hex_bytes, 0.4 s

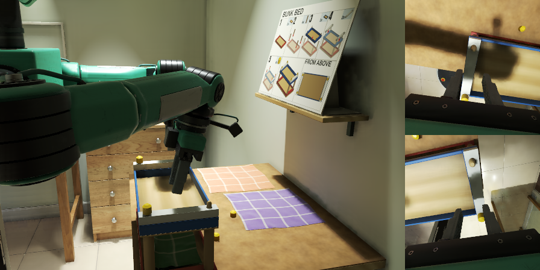R -54 284 653, -25 97 -6, 22 0 -98, 37. L -94 286 944, -3 100 0, 22 1 -98, 37. Base. Camera 518, 0 26 96, 100 0 0

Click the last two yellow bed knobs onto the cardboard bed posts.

A3D752772800800800AA8C0188882180C76E803AA6800800800
